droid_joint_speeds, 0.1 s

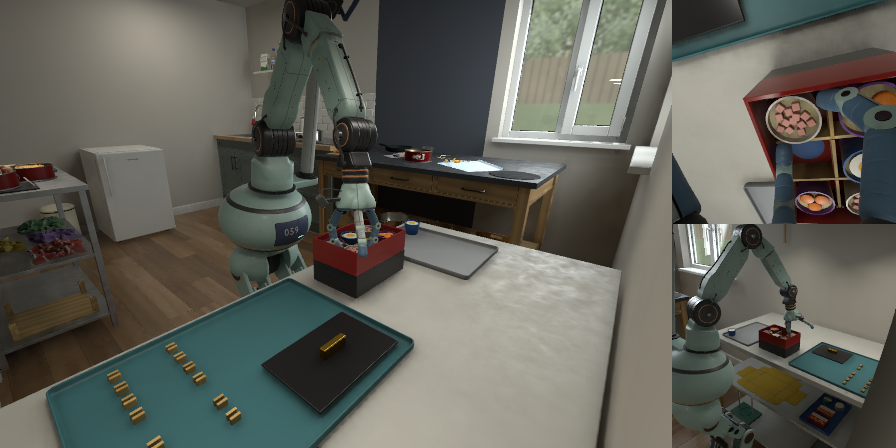R joints 15 23 113 -4 27 -147, 446 -139 897, 12 -10 -99, -72 68 -16, 113, tips 0 -111 126, 35 21 147, -35 21 147. Torso joints 263. Base. Camera 882 -679 1194, -64 69 -33, 73 68 0

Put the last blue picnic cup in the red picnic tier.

[-0.05, -0.22, 0.01, 0.00, 0.22, 0.04, 0.21, 0.000, 0.000, 0.000, 0.000, 0.000, 0.000, 0.000, 0.000, 0.000, 0.000, 0.000, 0.000, 0.00]
